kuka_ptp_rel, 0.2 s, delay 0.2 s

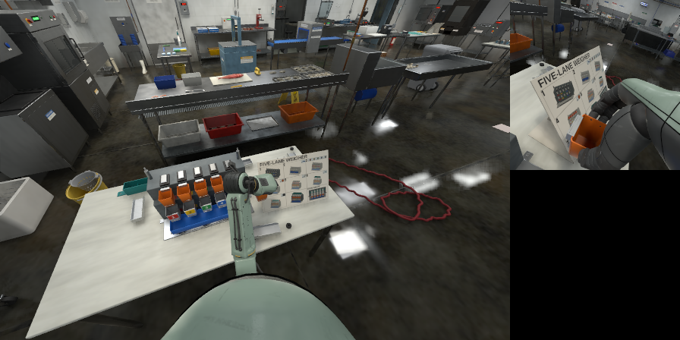R joints -12 15 122 -36 -105 64, 616 -2 252, 33 10 -94, 40 -91 5, 50, tips 19 20 149, 31 89 150, 8 88 150, -13 51 67. Torso joints 659. Base. Head 3 45. Camera 111 4 881, 71 3 -71, 5 -100 0

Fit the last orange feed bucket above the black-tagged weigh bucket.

PTP_REL {A1 -3.64, A2 5.66, A3 -8.06, A4 -0.94, A5 -1.74, A6 3.63}
GRIP(35.2)
